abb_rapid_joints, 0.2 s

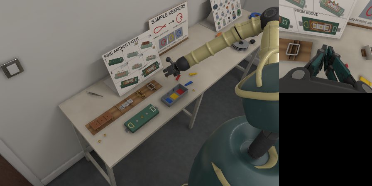R joints 136 53 17 119 -133 -40 96, 741 -420 889, 59 -12 -80, -20 -98 0, 3. Torso joints 629. Camera 69 470 1943, 48 -45 -75, -69 -72 0
MoveAbsJ [135.5,52.9,16.8,119.2,-132.7,-39.6,95.7], vmax, fine, tool0;
g_MoveTo 3.4;
Set_torso [629.0];

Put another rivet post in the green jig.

MoveAbsJ [134.9,50.8,20.0,123.2,-132.7,-44.0,99.7], vmax, fine, tool0;
g_MoveTo 0.0;
